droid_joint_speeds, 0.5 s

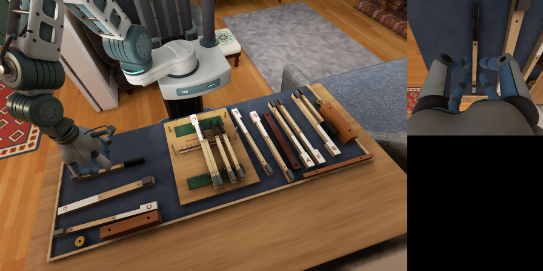R joints 70 -34 18 121 0 42 9, 385 -349 78, 0 1 -100, 72 -70 0, 34, tips 0 -26 157, 27 0 157, 0 26 157, -26 0 157. Torso joints 541. Base. Camera 751 -75 621, -55 11 -83, 29 96 -6

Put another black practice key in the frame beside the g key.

[0.00, 0.02, 0.10, 0.00, 0.00, -0.10, 0.01, 0.79, 0.000, 0.000, 0.000, 0.000, 0.000, 0.000, 0.000, 0.000, 0.000, 0.000, 0.000, 0.000, 0.000, 0.000, 0.000, 0.000]
